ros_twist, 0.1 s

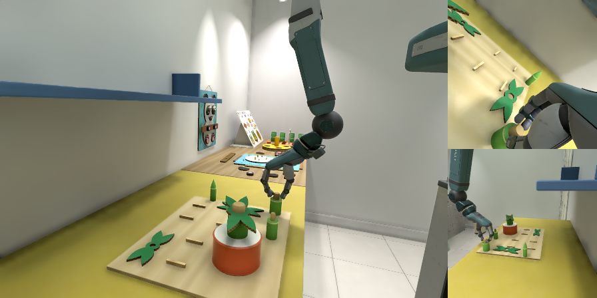R 405 -145 71, 0 0 -100, 91 -43 0, 21, tips 15 30 125, 21 66 125, 4 65 126. Camera 563 521 324, 0 -98 -19, -100 -1 4

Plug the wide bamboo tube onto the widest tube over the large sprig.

twist: {linear: {x: -0.005, y: 0.001, z: -0.002}, angular: {x: 0.00, y: 0.00, z: 0.00}}
gripper: {position: 0.013}
thumb: {thumb_x: 0.000, thumb_y: 0.000, thumb_z: 0.000}
index: {index_x: 0.000, index_y: -0.010, index_z: 0.000}
middle: {middle_x: 0.000, middle_y: 0.000, middle_z: 0.000}
